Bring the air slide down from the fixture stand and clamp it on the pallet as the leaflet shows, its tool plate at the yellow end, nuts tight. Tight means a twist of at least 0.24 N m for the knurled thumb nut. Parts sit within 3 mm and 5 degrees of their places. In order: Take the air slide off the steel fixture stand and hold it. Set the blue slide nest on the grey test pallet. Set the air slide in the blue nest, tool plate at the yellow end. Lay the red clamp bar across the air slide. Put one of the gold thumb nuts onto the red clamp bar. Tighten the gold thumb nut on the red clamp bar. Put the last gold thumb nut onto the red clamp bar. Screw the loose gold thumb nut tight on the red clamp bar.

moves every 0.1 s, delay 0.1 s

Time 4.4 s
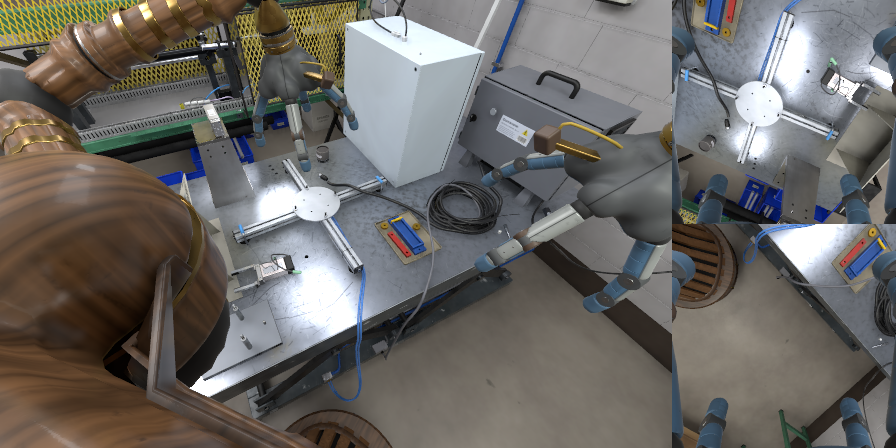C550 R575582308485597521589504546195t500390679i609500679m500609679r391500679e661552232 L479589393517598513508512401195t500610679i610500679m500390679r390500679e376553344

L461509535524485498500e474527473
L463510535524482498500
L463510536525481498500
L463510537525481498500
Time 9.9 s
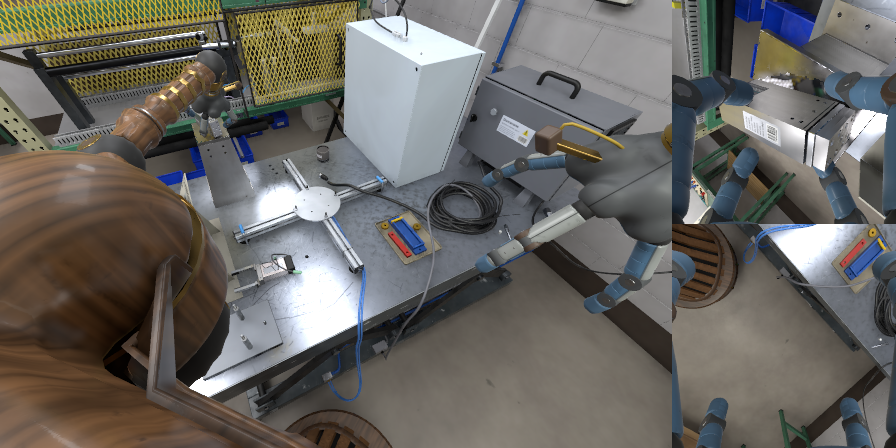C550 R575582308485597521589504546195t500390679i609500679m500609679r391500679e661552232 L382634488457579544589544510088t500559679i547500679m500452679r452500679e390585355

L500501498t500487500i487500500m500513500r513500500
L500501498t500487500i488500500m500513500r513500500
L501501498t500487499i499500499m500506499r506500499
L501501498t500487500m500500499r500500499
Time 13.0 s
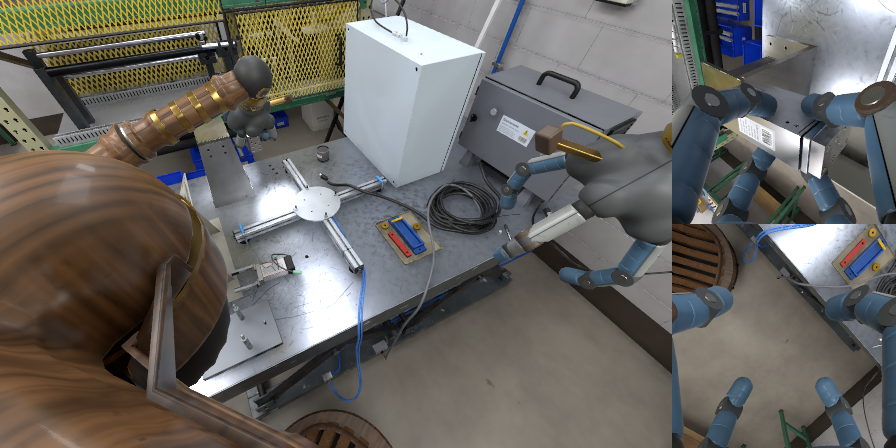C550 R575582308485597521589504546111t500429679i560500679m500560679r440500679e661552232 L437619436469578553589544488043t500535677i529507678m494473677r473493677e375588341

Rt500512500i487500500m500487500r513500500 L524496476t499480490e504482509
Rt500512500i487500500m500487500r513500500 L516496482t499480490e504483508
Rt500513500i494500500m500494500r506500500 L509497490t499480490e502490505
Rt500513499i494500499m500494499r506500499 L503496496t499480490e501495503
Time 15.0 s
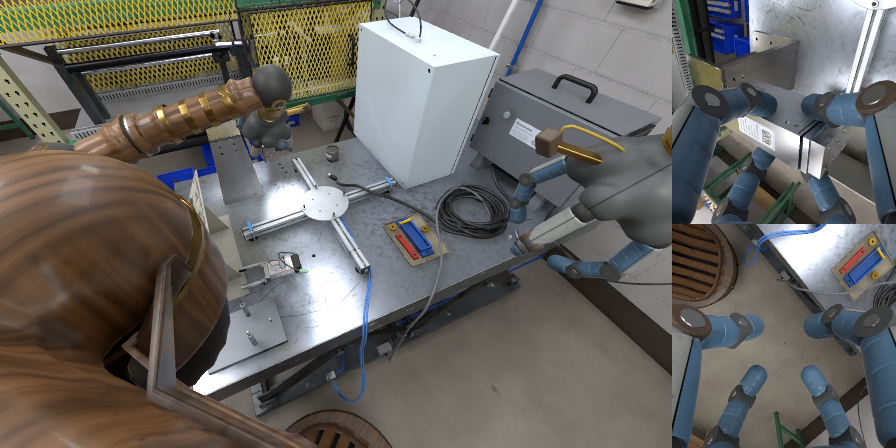C550 R575582307485597521589504546059t500461679i539500679m500539679r461500679e661552231 L446619427470579553589543486043t500536677i529507678m494473677r474493677e375581342

Lt498479489 B498497545
Lt498479490 B498496552
Lt498479490 B497496558
Lt498479489 B497495564
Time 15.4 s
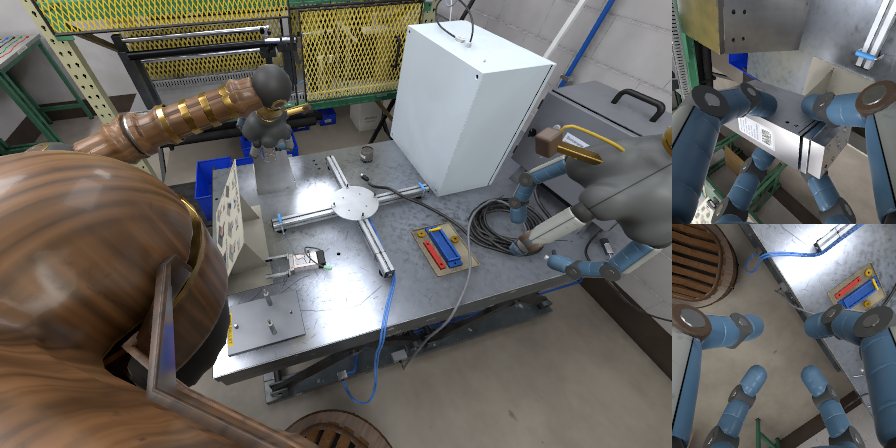C550 R575582307485597521589504546059t500461679i539500679m500539679r461500679e661552231 L446619427470579553589543486043t500536677i529507678m494473677r474493677e375581342

L500496497t498479489 B497495569
Lt498479489 B497494574
Lt498479489 B496494577
Lt498479489 B496494579
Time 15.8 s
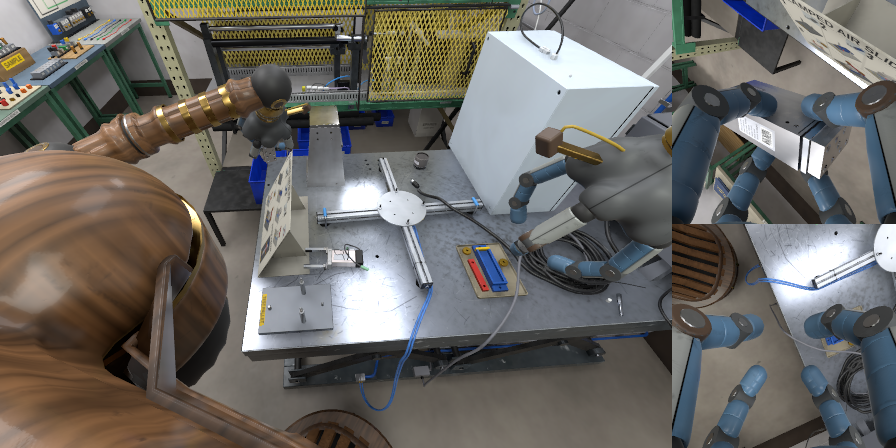C550 R575582307485597521589504546059t500461679i539500679m500539679r461500679e661552231 L446619427470579553589543486043t500536677i529507678m494473677r474493677e375581342

Lt498479489 B496494581
Lt498479489 B497494583
Lt498479489 B497494582
Lt498479489 B496494581
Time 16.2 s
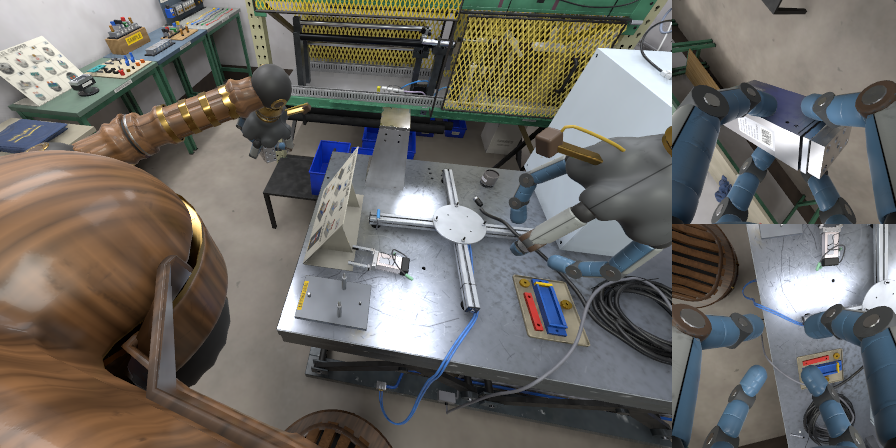C550 R575582307485597521589504546059t500461679i539500679m500539679r461500679e662552231 L446619427470579553589543486043t500535677i529507678m494473677r474493677e376581342

Lt498479489 B496494580
Lt498479489 B497494577
Lt498479489 B497494573
Lt498479489 B497495569
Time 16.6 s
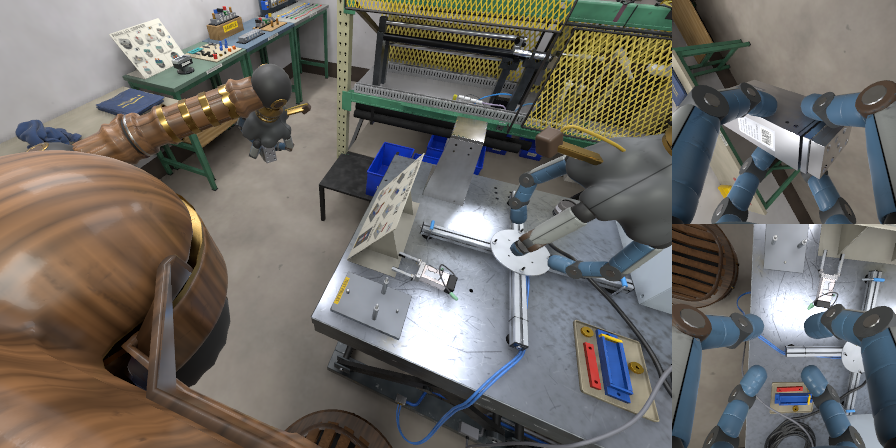C550 R576582307485597521589504546059t500461679i539500679m500539679r461500679e662552231 L446619427470579553589543486043t500535677i529507678m494473677r474493677e376581342

Lt498479489 B497495565
Lt498479489 B497496559
Lt498479489 B497496552
Lt498479489 B498497545
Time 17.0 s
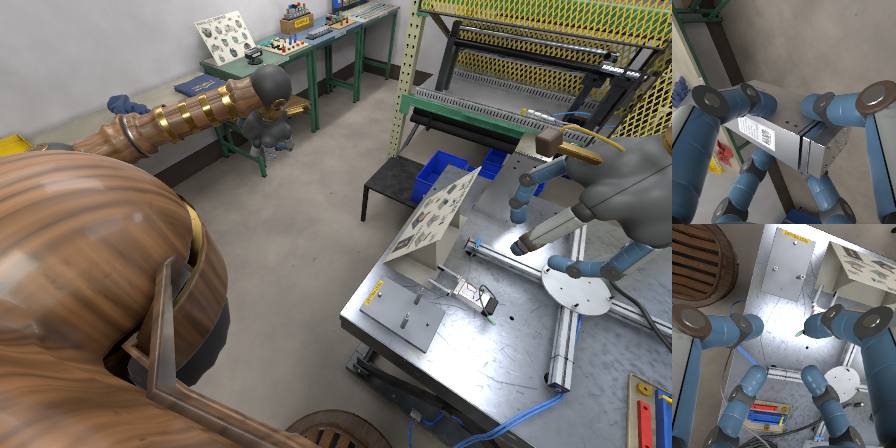C550 R576582307485597521589504546059t500461679i539500679m500539679r461500679e662552231 L446619427470579553589543486043t500535677i529507678m494473677r474493677e376581342

Lt498479489 B498497538
Lt498479489 B499498530
Lt498479489 B499498522
Lt498479489 B499499514
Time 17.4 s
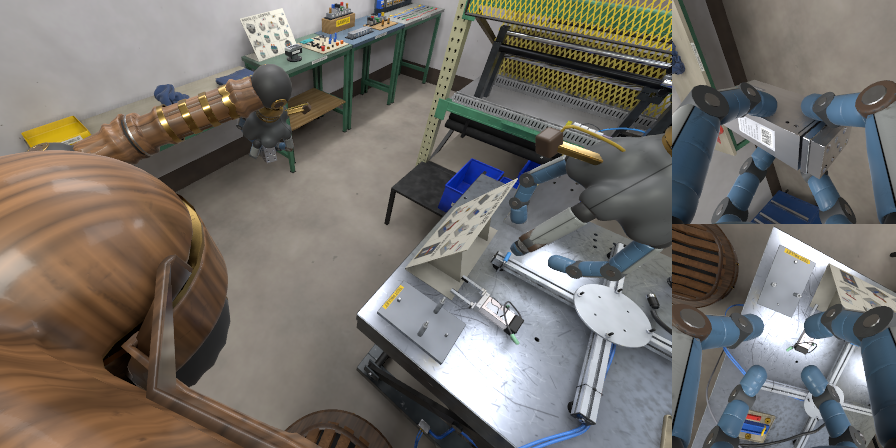C550 R576582307485597521589504546059t500461679i539500679m500539679r461500679e662552231 L446619427470579553589543486043t500535677i529507678m494473677r474493677e376581342

Lt498479489
Lt498479489
Lt498479489
Lt498479489
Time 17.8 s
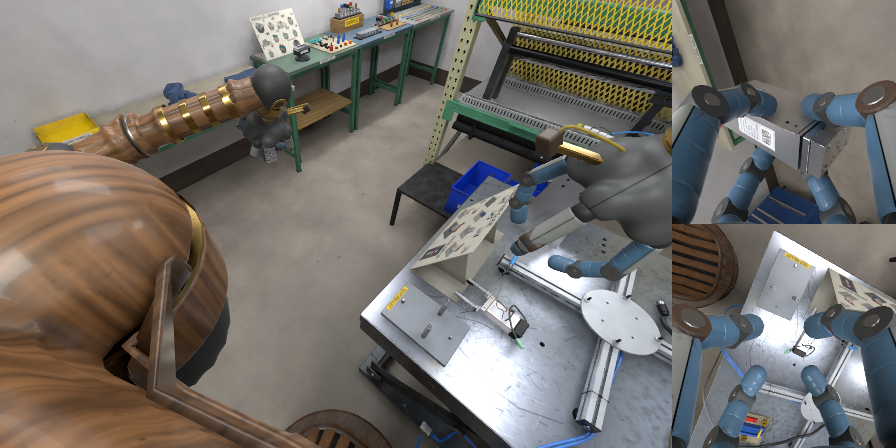C550 R576582307485597521589504546059t500461679i539500679m500539679r461500679e661552231 L446619427470579553589543486043t500535677i529507678m494473677r474493677e376581342

Lt498479489
Lt498479489
Lt498479489
Lt498479489
Lt498479489
Lt498479489
R502501497 Lt498479489
R510507492 Lt498479489
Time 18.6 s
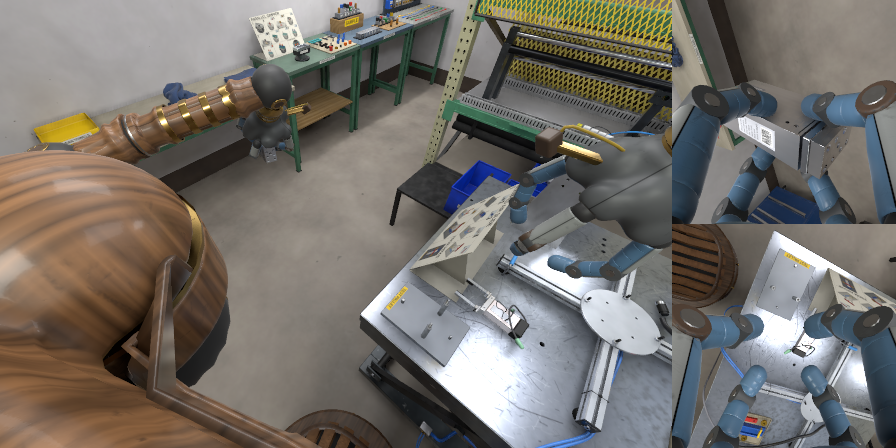C550 R575582307485597521589504546059t500461679i539500679m500539679r461500679e662553231 L446619427470579553589543486043t500535677i529507678m494473677r474493677e376581342

R520515487500499500500 Lt498479489
R533524481500496500500 Lt498479489
R541530476499492499500 Lt498479489
R545534474499488499500e508531452 Lt498479489
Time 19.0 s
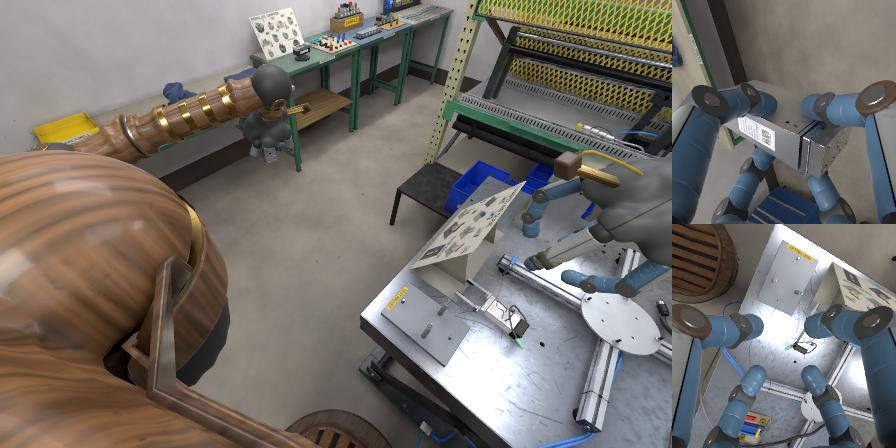C550 R586591302484597520587504550059t500461679i539500679m500539679r461500679e666565217 L446619427470579553589543486043t500535677i529507678m494473677r474493677e376581342

R546535475498484498500e507518446 Lt498479489
R546534475498482498500e503519450 Lt498479489
R545534475498481497500e500523456 Lt498479489
R545536475498481497500e498510457 Lt498479489
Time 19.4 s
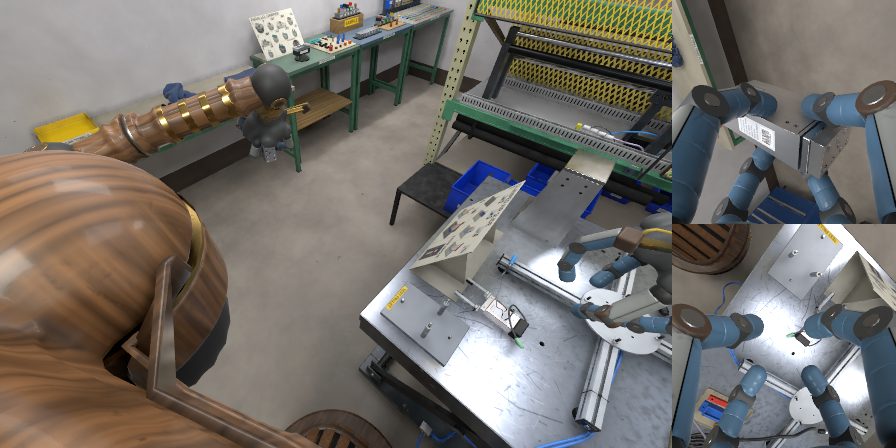C550 R606606291482597514572503570059t500461679i539500679m500539679r461500679e667576194 L446618427470579553589543486043t500535677i529507678m494473677r474493677e375581343

R546535475498481497500e497507459 Lt498479489
R547535474499481496500e494516467 Lt498479489
R546535474499480496500e494509469 Lt498479489
R546535475499480496500e495495468 Lt498479489
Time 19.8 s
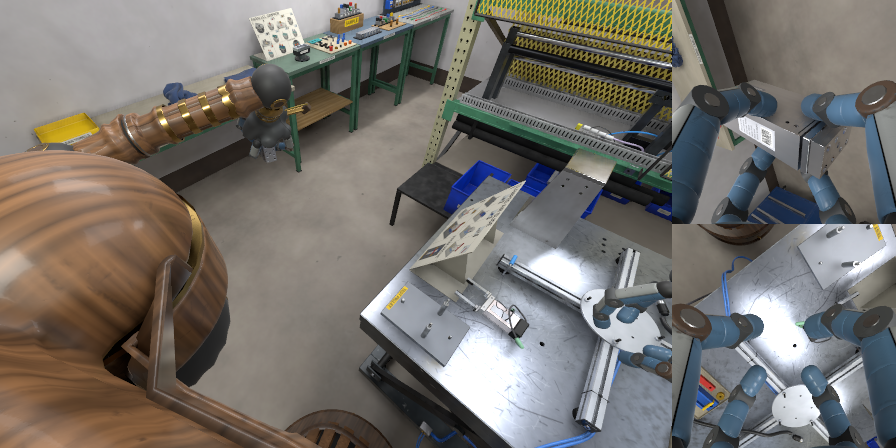C550 R626622281482598507548502588059t500461679i539500679m500539679r461500679e665580177 L446619427470579553589543486043t500535677i529507678m494473677r474493677e375581343

R546535475499481496500e494500473 Lt498479489
R545535475499481496500e493510477 Lt498479489
R545535475500481496500e492514479 Lt498479489
R545535475500480496500e493511481 Lt498479489
